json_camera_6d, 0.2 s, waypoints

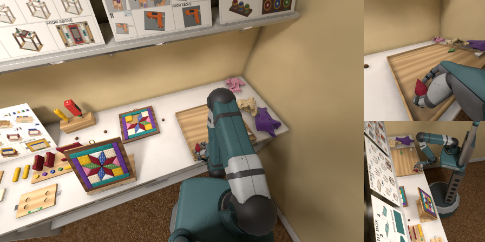R 104 170 903, -58 6 81, 58 -68 46, 27, tips 15 18 125, 15 77 125, 7 43 74. Base. Head 9 56. Camera 864, 0 -56 -83
{"arm": {"position": [0.104, 0.170, 0.903], "rotation": [-0.580, -0.733, -0.356, 0.575, -0.678, 0.458], "gripper": 0.027, "thumb": [0.015, 0.018, 0.125], "index": [0.015, 0.077, 0.125], "middle": [0.007, 0.043, 0.074]}, "base": [0.000, 0.000, 0.000], "head": [0.154, 0.977]}

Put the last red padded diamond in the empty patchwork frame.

{"arm": {"position": [0.104, 0.170, 0.903], "rotation": [-0.580, -0.733, -0.355, 0.577, -0.677, 0.457], "gripper": 0.020, "thumb": [0.015, 0.023, 0.125], "index": [0.015, 0.073, 0.125], "middle": [0.007, 0.043, 0.074]}, "base": [0.000, 0.000, 0.000], "head": [0.155, 0.977]}
